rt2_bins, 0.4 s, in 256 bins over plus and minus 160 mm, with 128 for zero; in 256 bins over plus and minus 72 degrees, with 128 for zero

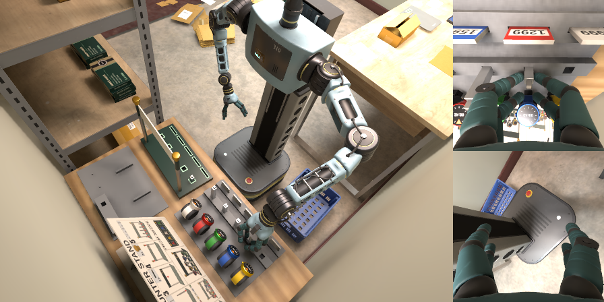R 63 -167 562, 6 61 -79, 63 -64 -45, 112, tips 19 -66 131, 19 66 131, -19 66 131, -19 -66 131. L 579 465 901, 42 1 -91, -1 100 0, 14, tips 18 16 131, 19 -15 130, -19 -15 130, -19 15 130. Base. Camera 860 562 1880, -39 -36 -85, -78 62 9

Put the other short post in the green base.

0 128 128 128 128 128 128 0 128 128 128 128 128 128 128 128 128 128 128 128 128 128 128 128 128 128 255 128 123 126 128 135 126 128 134 126 128 122 126 128 128 128
